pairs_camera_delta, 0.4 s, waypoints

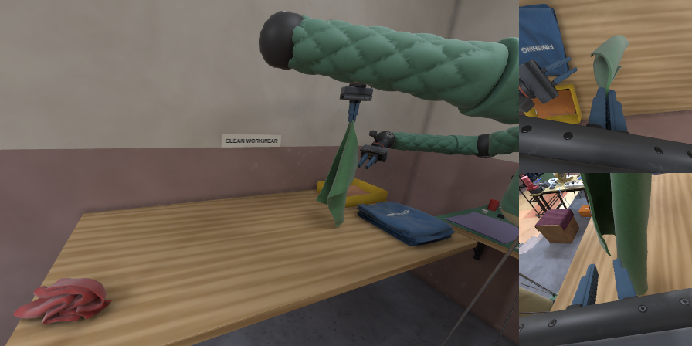R 465 -35 1031, -68 60 -43, -67 -26 70, 24. L 375 -219 942, -6 96 28, -100 -4 -8, 3. Base. Camera 531, 7 -96 -28

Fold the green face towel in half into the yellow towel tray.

R: position x=+1 y=-1 z=+1 rotation rx=+0.0 ry=-0.1 rz=+0.0 | L: position x=+0 y=-1 z=+1 rotation rx=+0.0 ry=-0.1 rz=+0.0 grip=-1 | base forward=+0 left=+0 turn_left=+0.0
